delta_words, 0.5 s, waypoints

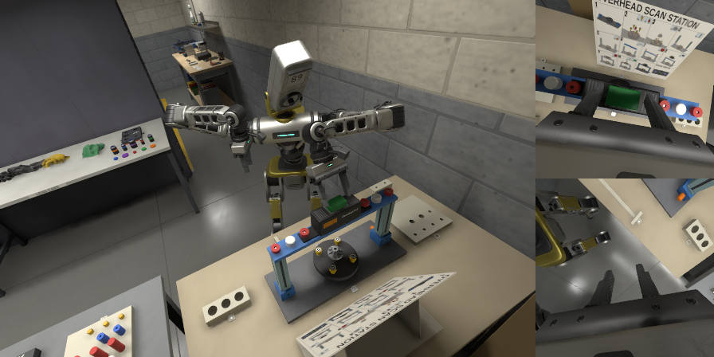R -164 538 783, 0 100 0, -16 0 -99, 39. L 126 543 557, 22 87 -45, -90 1 -43, 71. Base. Camera 1685, -10 61 78, 99 16 0

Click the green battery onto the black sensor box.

R right 0 L right 1 up 39 away 2 tipnear 1 B500500500
